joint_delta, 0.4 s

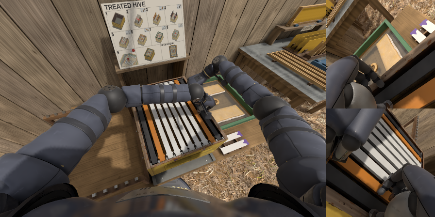R joints 65 27 -61 50 100 -82 -97, 627 -177 271, 14 5 -99, -32 95 0, 16, tips 15 25 124, 15 69 125, 6 45 71, -10 40 63, -22 40 57. L joints 72 -5 -93 74 57 -49 13, 494 -222 269, 14 4 -99, -32 95 0, 15, tips 15 -25 124, 15 -67 125, 7 -44 66, -10 -42 58, -21 -41 53. Torso joints 674. Base. Head 0 54. Camera 122 1 807, 58 0 -81, 0 -100 0

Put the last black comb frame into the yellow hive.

R505510504523500494520502t501497501i500499500m500500502r500500502l500501501 L512503507514506484504501t500498500i500499500m500500504r500500504l500501504 B500500500
